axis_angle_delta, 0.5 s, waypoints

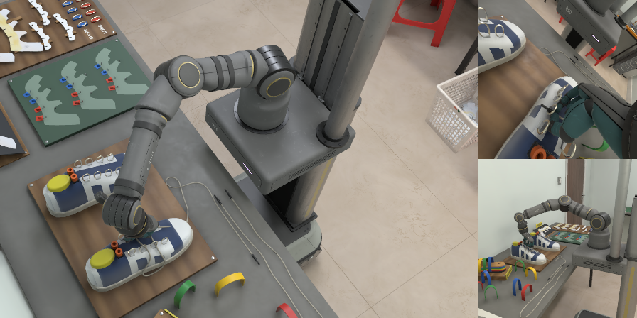R 516 136 900, 37 -9 -93, -93 1 -37, 0, tips 15 30 90, 16 46 92, 6 38 53. Base. Camera 720 670 2103, -37 -41 -83, -82 56 9

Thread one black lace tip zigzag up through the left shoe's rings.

position: 0.0 0.0 0.0; rotation: 0.79 0.60 0.13 0.1; gripper: 0.5; thumb: 0.0 -0.4 0.0; index: -0.1 0.6 0.0; middle: 0.0 0.0 0.5
